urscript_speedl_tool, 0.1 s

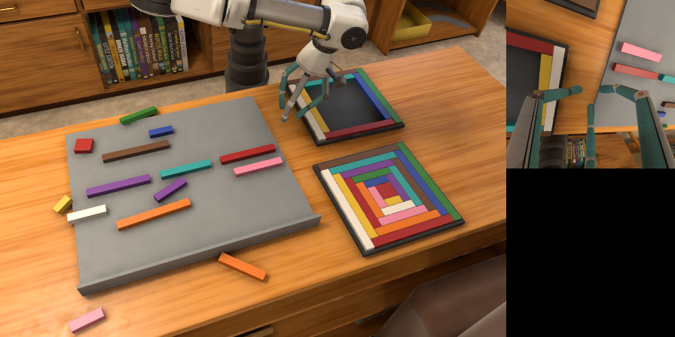R 115 709 756, -27 96 -1, -96 -27 -5, 37, tips 0 -25 200, 22 13 200, -22 13 200. Base. Camera 776, 3 78 63, 100 -4 0

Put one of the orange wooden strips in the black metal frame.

speedl(in_tool([0.148, 0.145, 0.037, 0.19, -0.21, 0.67]), a=5)
rq_move(201)
set_thumb([0.000, 0.000, 0.000])
set_index([0.000, 0.000, 0.000])
set_middle([0.000, 0.000, 0.000])
set_base([0.000, 0.000, 0.00])
